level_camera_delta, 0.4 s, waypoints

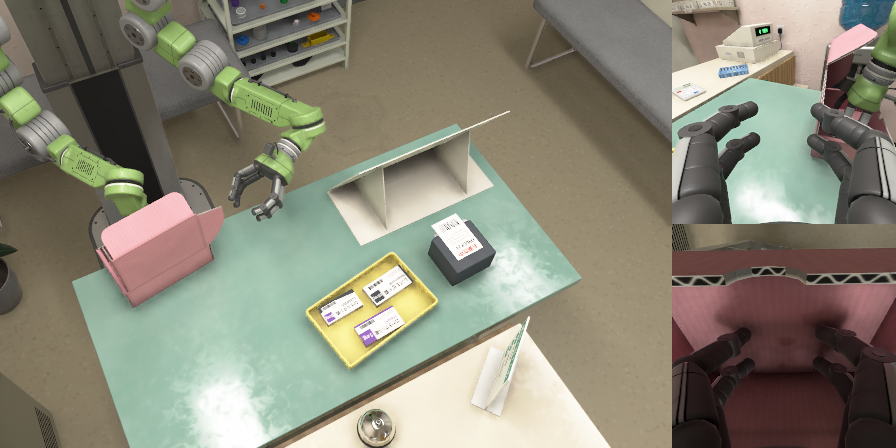R -395 1394 761, 16 97 -20, 79 0 61, 63, tips 18 -40 147, 18 39 146, -18 40 147, -18 -41 146. L -172 1227 815, -54 24 -81, -82 7 57, 52, tips 19 34 146, 18 -34 147, -18 -34 146, -18 34 146. Base. Camera 2266, 2 85 53, 100 -3 0

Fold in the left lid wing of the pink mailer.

R498516499499501501503t500501501i500503504m500500500r500500500 L500510491503500502499t500501501i500500500m500500500r500500500 B500499500
